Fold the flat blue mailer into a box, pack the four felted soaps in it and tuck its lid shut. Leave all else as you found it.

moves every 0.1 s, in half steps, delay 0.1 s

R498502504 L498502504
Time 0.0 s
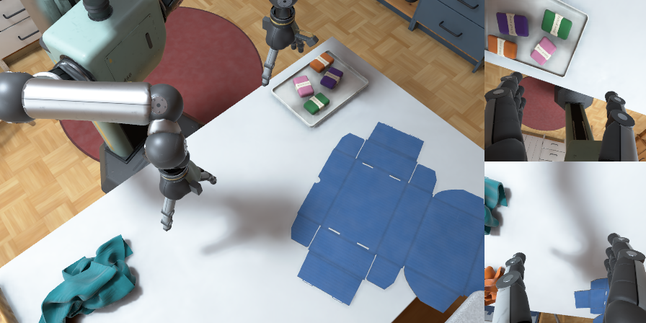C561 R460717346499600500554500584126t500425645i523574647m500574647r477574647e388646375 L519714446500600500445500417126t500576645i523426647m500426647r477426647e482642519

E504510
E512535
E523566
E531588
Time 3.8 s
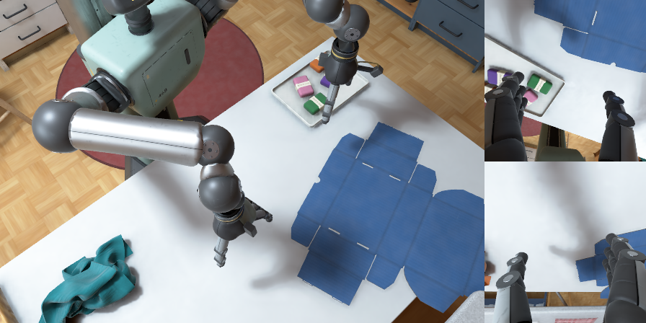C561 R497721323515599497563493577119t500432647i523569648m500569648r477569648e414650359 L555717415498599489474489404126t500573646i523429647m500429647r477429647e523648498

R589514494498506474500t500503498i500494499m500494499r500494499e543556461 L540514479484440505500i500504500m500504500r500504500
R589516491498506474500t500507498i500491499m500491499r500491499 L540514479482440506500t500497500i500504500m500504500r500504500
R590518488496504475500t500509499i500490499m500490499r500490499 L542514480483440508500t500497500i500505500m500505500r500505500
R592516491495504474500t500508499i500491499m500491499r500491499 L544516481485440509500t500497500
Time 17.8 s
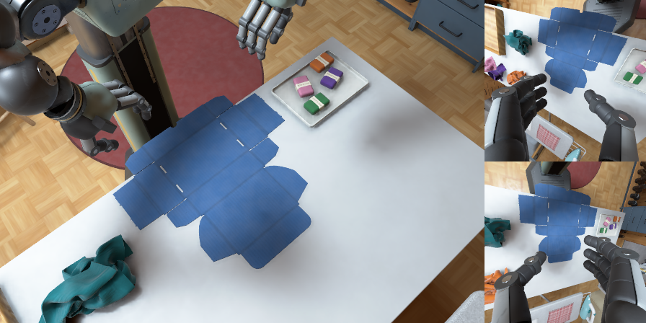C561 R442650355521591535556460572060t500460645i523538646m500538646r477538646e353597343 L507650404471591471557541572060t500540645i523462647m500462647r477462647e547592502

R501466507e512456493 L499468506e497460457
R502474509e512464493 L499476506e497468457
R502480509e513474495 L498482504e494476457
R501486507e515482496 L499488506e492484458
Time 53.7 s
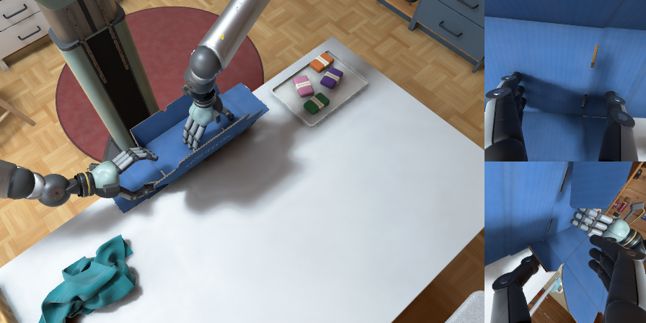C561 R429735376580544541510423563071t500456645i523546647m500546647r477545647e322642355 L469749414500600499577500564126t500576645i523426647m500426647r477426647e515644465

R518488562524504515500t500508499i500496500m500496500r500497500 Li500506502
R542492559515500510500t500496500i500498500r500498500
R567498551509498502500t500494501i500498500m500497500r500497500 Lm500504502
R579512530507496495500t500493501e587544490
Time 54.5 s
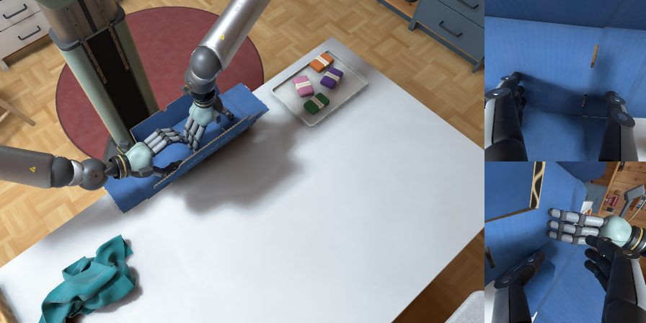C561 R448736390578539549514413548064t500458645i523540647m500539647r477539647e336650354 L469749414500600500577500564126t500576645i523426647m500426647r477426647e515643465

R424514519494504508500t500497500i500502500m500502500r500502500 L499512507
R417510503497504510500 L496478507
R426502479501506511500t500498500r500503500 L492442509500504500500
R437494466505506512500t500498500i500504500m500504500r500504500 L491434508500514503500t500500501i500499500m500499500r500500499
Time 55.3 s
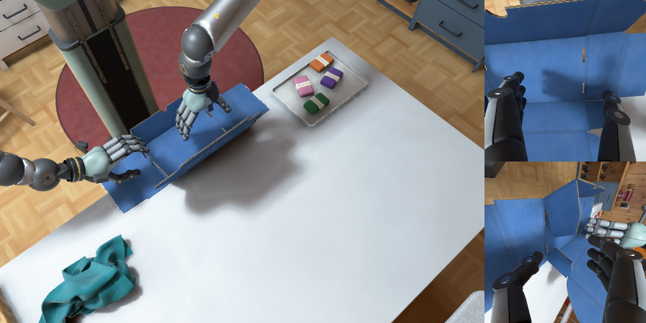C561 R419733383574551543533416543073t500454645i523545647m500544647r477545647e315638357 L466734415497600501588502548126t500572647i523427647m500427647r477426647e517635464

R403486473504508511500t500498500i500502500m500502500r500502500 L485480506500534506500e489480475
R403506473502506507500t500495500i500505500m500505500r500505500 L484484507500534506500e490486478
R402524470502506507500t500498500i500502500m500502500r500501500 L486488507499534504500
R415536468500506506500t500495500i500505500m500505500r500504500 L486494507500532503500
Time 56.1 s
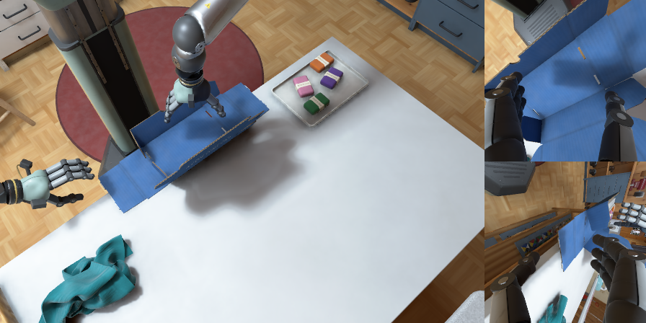C561 R383742369573557538544418536086t500448646i523551647m500551647r477551647e297628366 L459729417491599504600509498126t500576645i523426646m500426647r477426647e517629461

R476592485t500493500i500506500m500506500r500506500 L484502510502532504500
R488558495 L483502511499532504500
R496520502 L481500513499534504500
R499502504t500498499 L481500513500534506500
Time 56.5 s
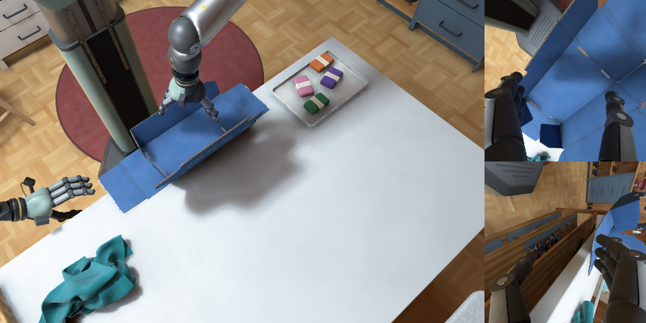C561 R379757365573556539544418536097t500442646i523557647m500557647r477557647e306639363 L455728418488599507595513470126t500576645i523426646m500426647r477426647e515628459

L483502511502532504500
L482502509502534504500
Rt500499500 L482502509500534506500e477492468
L482502509499532504500
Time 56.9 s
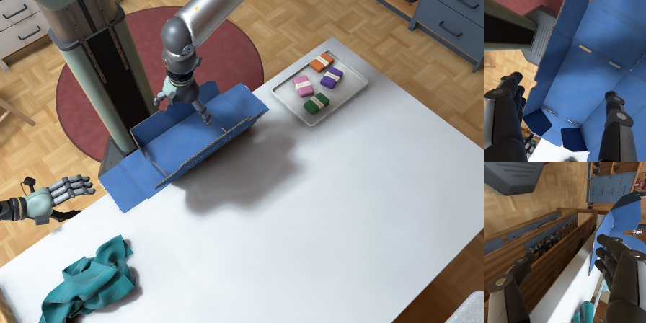C561 R379757365573557538545418536098t500441645i523557647m500557647r477557647e305639363 L451728420487598512584517448126t500576645i523426646m500426647r477426647e513627456

L482504509499532504500
L482522506502534504500
L483544504502532504500
L487566502500522503500
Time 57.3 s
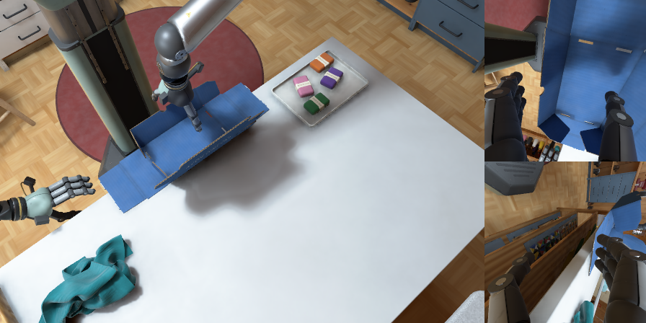C561 R379757365573557538545418536099t500440645i523557647m500557647r477557647e305639363 L448731420487598515569520431126t500576645i523426646m500426647r477426646e511627452

L495580503499512502500
L499566504499506502500
L500542506
L502524504
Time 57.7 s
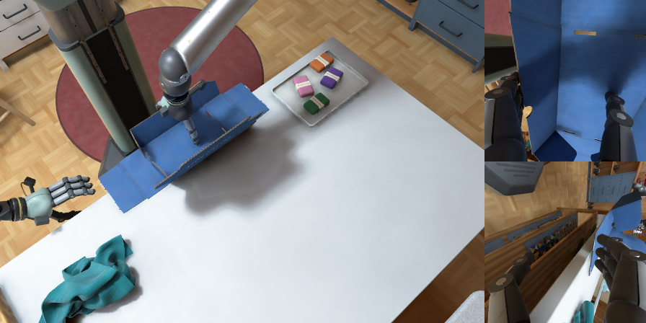C561 R379757365573557538545418536099t500440645i523557647m500557647r477557647e305639363 L446745420487598515563520425126t500576645i523426646m500426647r477426646e506636450

L500522506
L502520504
Lt500499500
L503518503
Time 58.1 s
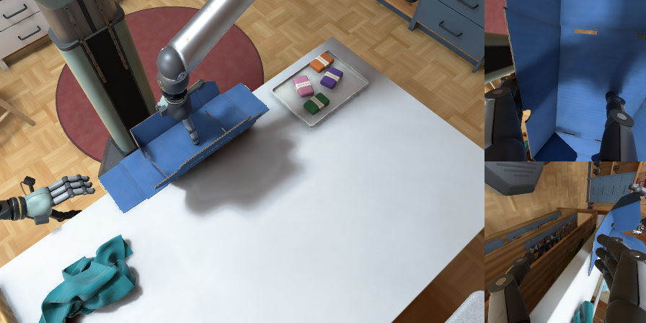C561 R379757365573557538545418536099t500440645i523557647m500557647r477557647e306639363 L446746420489599512563517424126t500576645i523426646m500426647r477426646e506637450

Lt500499500
R502506504 L503518505509504505500
R509534511 L509518511510514506500
R519558518500502500500 L515518513510528506500
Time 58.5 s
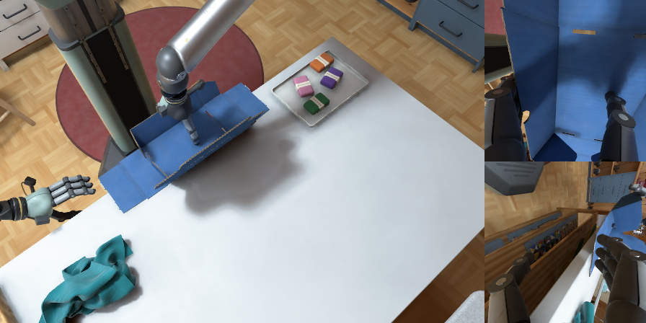C561 R379760366573557538545418537099t500440645i523557647m500557647r477557647e307642363 L447746421490599512560516422126t500576645i523426646m500426647r477426646e506636450

R526546525 L520518514510534506500
R529518524e539534491 L520520514510534506500
R529504524 L520520514510536506500
R526496522t500502500i500499500 L519520511512536505500i500501501
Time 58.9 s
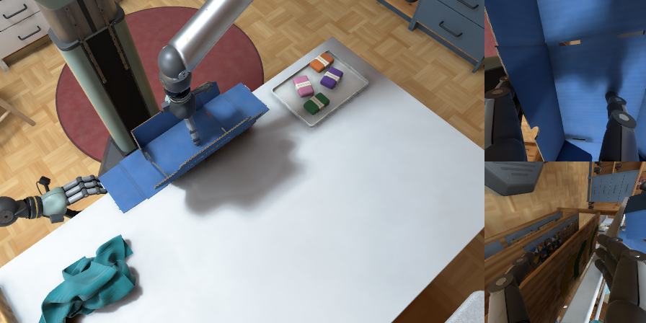C561 R384766370573557538545418536099t500440645i523557647m500557647r477557647e312648363 L450746422493599514543515411126t500576644i523425646m500426647r477426646e506634449

R521468518t500503500 L518520510512536505500e472492468
R517440511t500507501i500497500m500498500r500498500 L518520510512534505500t500498501i500502501e472498471
R519428511500498500500t500512501i500495501m500495501r500495501 L510520506513524503500
R526430516503496500500t500512501i500494501m500494501r500495501 Lt500498502
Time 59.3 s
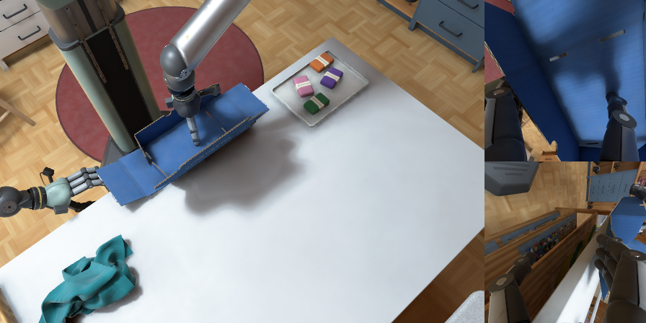C561 R390755374573557538545418536092t500446646i523555647m500555647r477555647e308640362 L455746424497599514522515403126t500577644i523426647m500426647r477426646e506630448

R533442523504496498500t500515500i500493500m500493500r500493500 Lt500497502i500502501
R539452525505496497500t500510500i500495500 L500518506
R540464521506492502500t500509499i500494500m500495499r500495499 Lt500494503
R538472514505488507500t500506499i500495500m500496500r500495500
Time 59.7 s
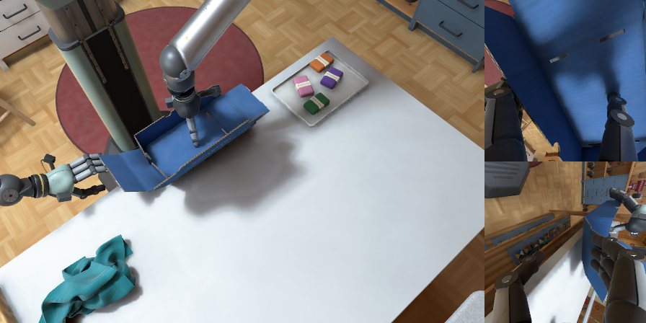C561 R397744378572555542543417535072t500458646i523547647m500548647r477548647e306635361 L454746423497599515521515403126t500579644i523426647m500426647r477426646e506630448

R539478507504486511500t500508498i500494499m500494499r500493499 Lt500493503
R538482501502486513500i500495499m500494499r500494499
R537484497502486513500t500492499i500501499m500500499r500499499 Lt500492503
R537484497502484513500t500493501i500499500m500499500r500499500 Lt500492503
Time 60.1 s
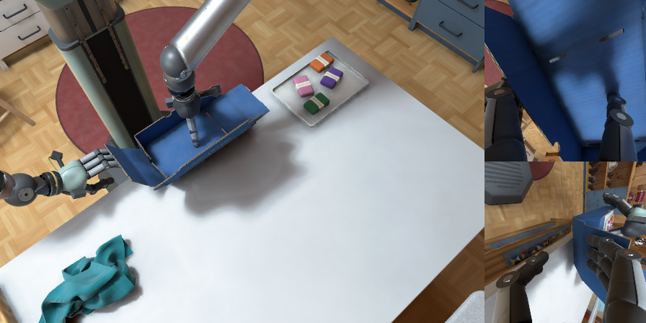C561 R404740378564559550546419537060t500464644i523541647m500542646r477542646e310634358 L454746423497599515520515403126t500578644i523426647m500426647r477426646e506630448

R537486497501484511500t500492500i500501500m500501500r500501500 Lt500491503
R537488500498484509500t500497500i500499500m500499500r500500501
R534490500491484498500t500496500i500503500m500503500r500504500
R533490499484484484500t500498500i500501500m500501500r500503500 Lt500490504
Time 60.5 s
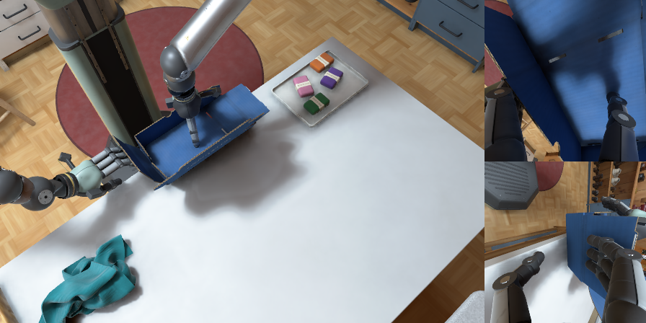C561 R413737377553563557544422545068t500456645i523542646m500542646r477541647e320633353 L455746423497599514520515403126t500578644i523426647m500426647r477426646e506630448

R530492499481484479500t500495500i500504500m500504500r500508500 Li500502500
R531492500482484477500t500499500i500501500m500501500r500505500
R533492499481484476500t500496500i500504500m500504500r500509500e540506487 Lt500489504
R531492500480484478500t500499500i500501500m500501500r500506500
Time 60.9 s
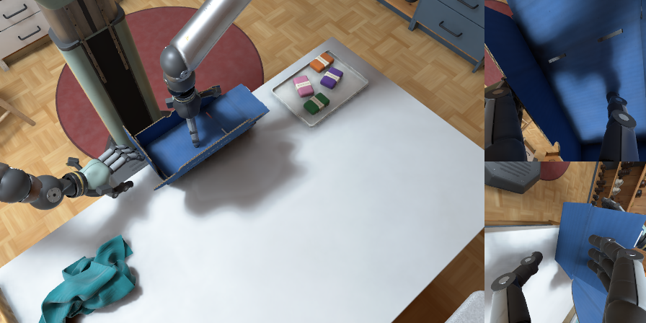C561 R419735376557561555524424560074t500454645i523545647m500545646r477545647e323633352 L455746423497599514520515403126t500578644i523427647m500426647r477426646e506630448

R530490502480484478500t500495500i500504500m500504500r500509500
R527492502482486477500t500498500i500501500m500501500r500505500 Lt500489504
R518494500487488481500t500495500i500505500m500504500r500508499 Lt500488505
R510496498492490485500t500499500i500502500m500501500r500504499 Li500500501
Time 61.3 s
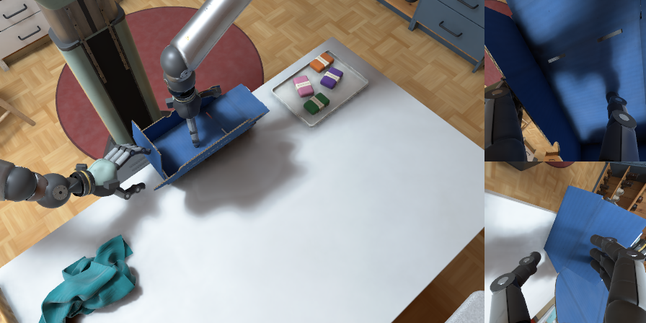C561 R425733376561559553507429570079t500451645i523547647m500547646r477550647e325633351 L455746423497599514520514403126t500577644i523427646m500426647r477426646e506630448

R505498497494492485500t500496500i500505500m500505500r500508499
R506500500496492486500t500499500i500501500m500501500r500503500 Li500500501
R507500501496492486500t500495500i500504500m500505500r500506500 Lt500488505
R510500501494492485500t500498500i500501500m500501500r500502500 Lt500487505
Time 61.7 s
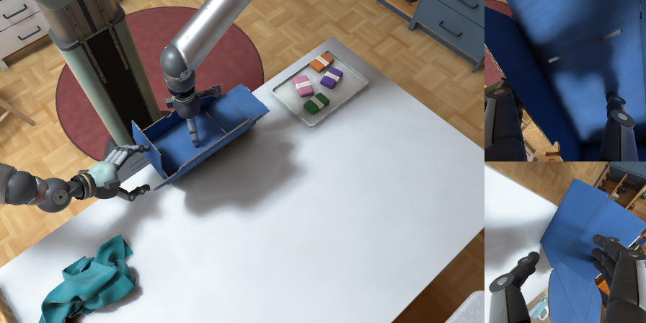C561 R427732375564554555493433574085t500448645i523551647m500551647r477556646e326634351 L455746423497599514520514403126t500577645i523425647m500426647r477426646e506630448

R512500502493492486500t500495500i500504500m500504500r500504500
R513500503495492488500t500498500i500501500m500501500r500501500
R513502503494492485500t500495500i500505500m500505500r500504500
R512504505494490485500t500499500i500501500m500502500r500501500 Li500503500
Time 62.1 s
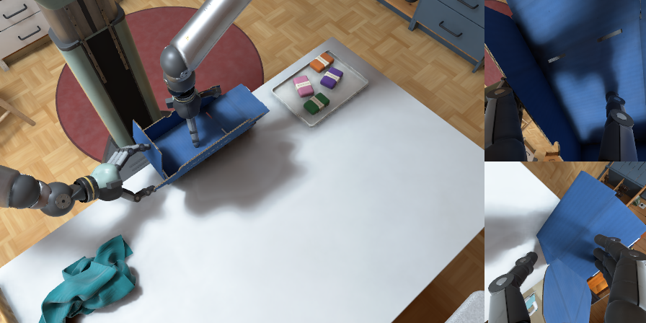C561 R429731375566549557481437575091t500445645i523554647m500554647r477557646e328636351 L455746423497599514520514403126t500577645i523425646m500426647r477426646e506630448

R513504506496490486500t500496500i500505500m500505500r500505500 Lt500487504
R518504507497490485500t500498500i500501500m500501500r500502500 Lt500486504
R524504509501488480500t500495500i500505500m500504500r500505500
R527504515507482477500t500493500i500507500m500506500r500508500
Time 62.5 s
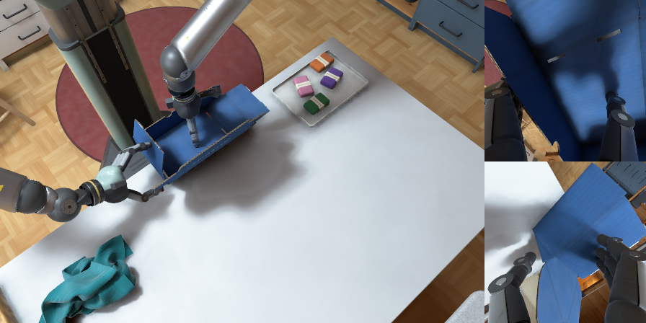C561 R432732375567542561469441575097t500442645i523557647m500557647r477560646e331638351 L455746423497599514520514403126t500576645i523427646m500426647r477426646e506630448

R527502520512480479500t500490500i500510500m500510500r500512500 Li500500501
R525502523514480486500t500498500i500500499m500501500r500501500
R514504520511486493500t500498500i500501500m500501500r500497500 Lt500487505
R506502515507496501500i500499500r500494500
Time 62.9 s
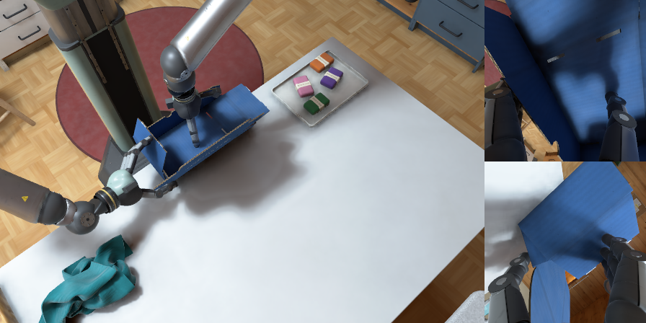C561 R437732378561527574450441563110t500435645i523564646m500563647r477567647e341645351 L455746423497599514521514403126t500576644i523425646m500426647r477426646e506630448

R501502511506502505500m500501500
R498502512505504507500t500501500i500497501m500499500
R498502512505502507500i500499500m500500499 Li500503501
R498502512505502507500t500508502i500495501m500497501r500496501 Lt500486505
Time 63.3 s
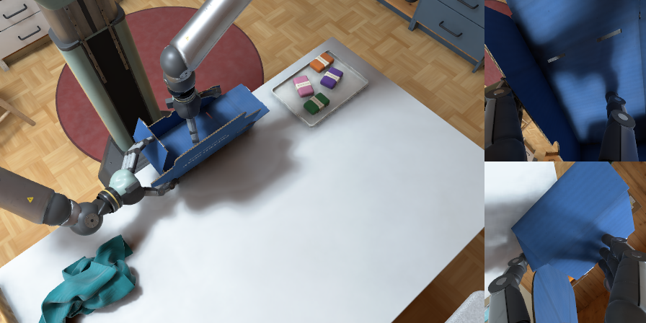C561 R437732380560525576451436559110t500435645i523563646m500562647r477563647e343647351 L455746423497599514520514403126t500576645i523425646m500426647r477426646e506630448

R498502512505504507500t500515502i500493501m500494501r500493501
R495502512505504507500t500520502i500490502m500491502r500490502
R497502510503502505500
Rt500515501i500490502m500492501r500493501
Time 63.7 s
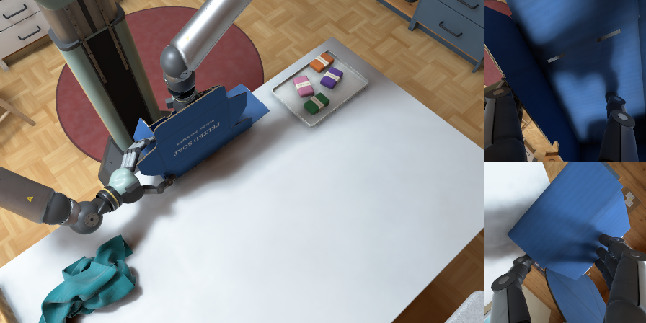C561 R436732381560524576454432558092t500446647i523559647m500556648r477555648e343647351 L455746423497599514520514403126t500576645i523426647m500426647r477426646e506630448

Rt500512500i500491501m500494500r500495500
Lt500486505
Rt500509499i500492500r500498499
Rt500506499m500498499r500500499
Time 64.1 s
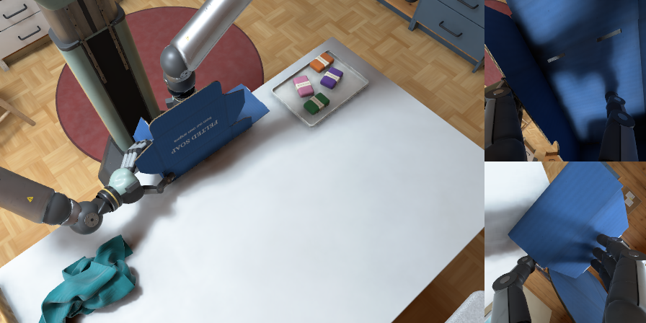C561 R437732381560525576454432558086t500448647i523557647m500552648r477550648e343647351 L455746423497599514520514403126t500576645i523426647m500426647r477426646e506630448

R499502507499502502500t500501499i500496500m500501499r500503499 Li500501501
R498504506496506502500t500499499i500497500m500502499r500504499 L498522512515500504500
R498504506492512504500t500499500 L495522512515496504500
R499506507489514504500t500498500i500498500m500502500r500503500 L495524512i500502501
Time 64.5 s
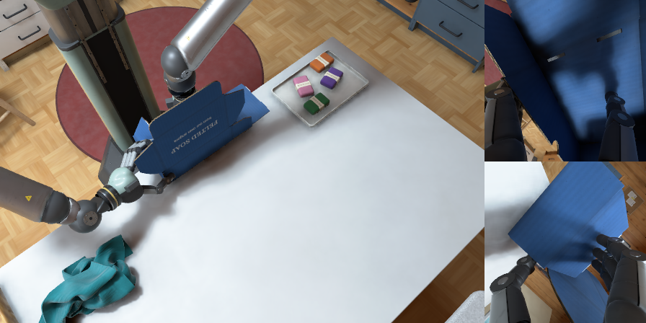C561 R437732381562527573457434561088t500447645i523556647m500553647r477553647e340647352 L454746422496599513522514404126t500575645i523425647m500426647r477426646e506630448

R500508506489512504500t500497500i500499500m500503500r500503500
R502508507489510501500t500496500i500501500 Li500502500
R503508505487512502500
R497506500484516510500e495488496
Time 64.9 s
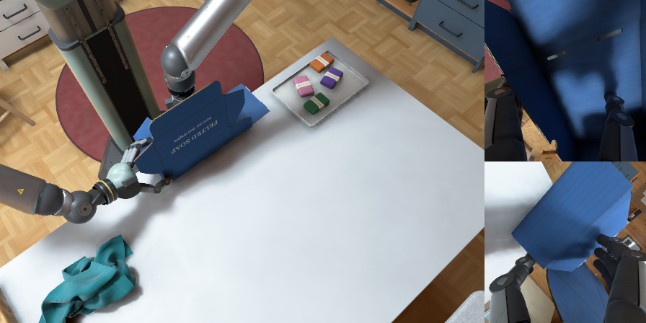C561 R437733382567533566462438569094t500443646i523557646m500555647r477555647e336645352 L454746422496599512523513404126t500574646i523427647m500426647r477426646e506631448

R491504495483520517500i500499501 Lt500489504
R490502494483520523500i500497501 Lt500490503
R491502498487518525500t500502500m500499500r500499500 Lt500491503
R492502504491514526500i500497501m500500499r500501500 Li500500501
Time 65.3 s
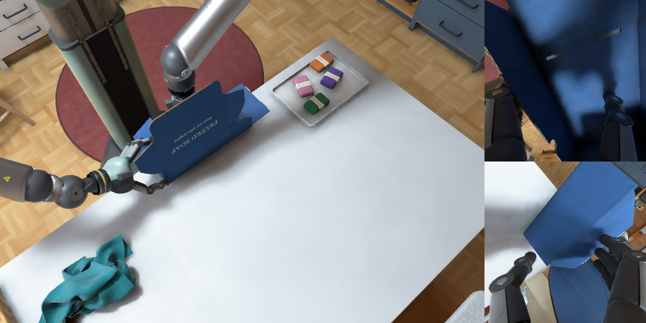C561 R435733380569548554479442578095t500443646i523560646m500555647r477556647e331640351 L454746422497599512523512403126t500573646i523427647m500426647r477426646e506631449

R492502509494510529500t500508500i500494501m500497500r500497500 Lt500492503
R494502510498508524500t500517500i500490502m500493501r500492501
R495504512500508518500t500519499i500489501m500491501r500490500 Lt500493502
R498504512501508514500t500524498i500485501m500487500r500487500 L499522517519502503500i500503501
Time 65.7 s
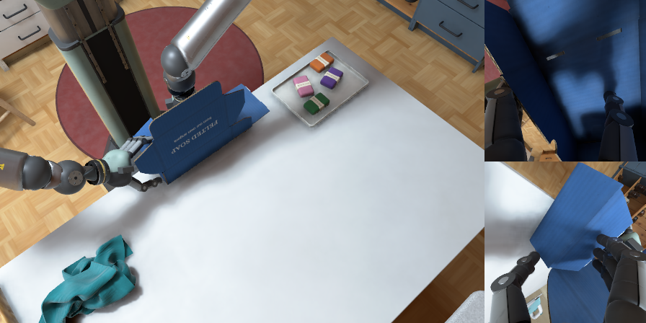C561 R433733381563561548495441581081t500452646i523556647m500551647r477551647e330635350 L454746422496599512523513404126t500574646i523424646m500426647r477426646e506631448

R499504510504506511500t500519497i500486500m500489499r500489499 Lt500493502
R498504509505506509500t500516497i500485500m500489499r500490499 L498522514
R498504509504506511500i500487499r500493499
R498504512504506511500t500503500i500491500m500498500r500498500 Li500501500
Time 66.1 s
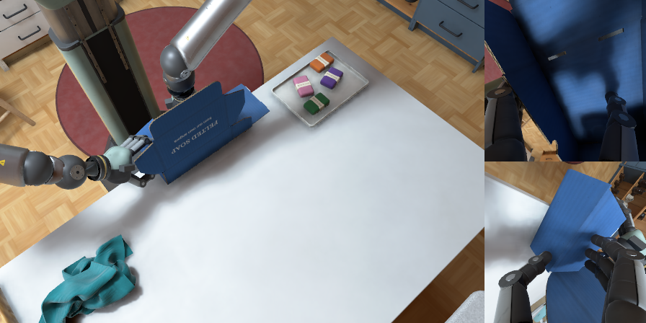C561 R432733383559565547506438578048t500472643i523546647m500537646r477538646e330635350 L454746422497599513523513404126t500576645i523427647m500426647r477426646e506631448

R498506512505506512500t500497500i500495500m500502500r500502500
R497506513507506511500t500494501m500503500 Li500500499
R496506515507506511500t500493501i500494500m500500501r500500501 Lt500491504i500499499
R494506516508512512500t500489501i500497500m500501500r500501500
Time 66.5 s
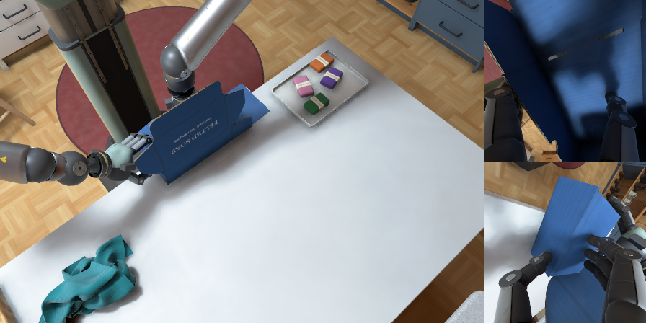C561 R431733385556568548515435575053t500468644i523542647m500539647r477539646e331634350 L454746422497599513523513404126t500575645i523428647m500426647r477426646e506631448

R496504517511518515500t500494501i500494500m500498500r500498500 Li500498500
R492504519514522517500e515506497
R490506521514524517500t500501500i500498500e510504498 Lt500492503
R489506522514526517500i500496500m500497500r500497500e508508499
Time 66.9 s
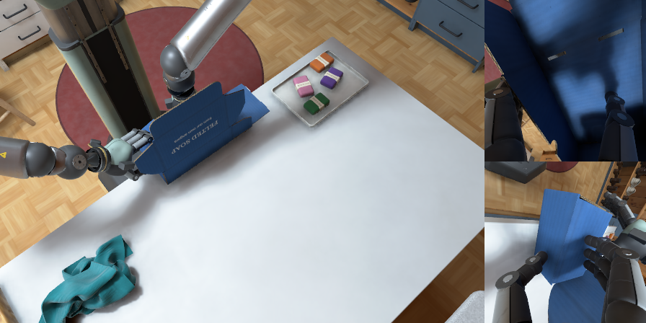C561 R430734388555570546534431564057t500462645i523538646m500537647r477537647e330635350 L454746422497599513523513404126t500575645i523425646m500426647r477426646e506631448

R489506519517526517500t500504500i500498500m500498500r500498500 Li500501500
R493506515517526517500t500513498i500493499m500493499r500493499
R495508512511524517500t500523494i500488498m500488498r500488498
R500510513499514520500t500524493i500487498m500487498r500487498
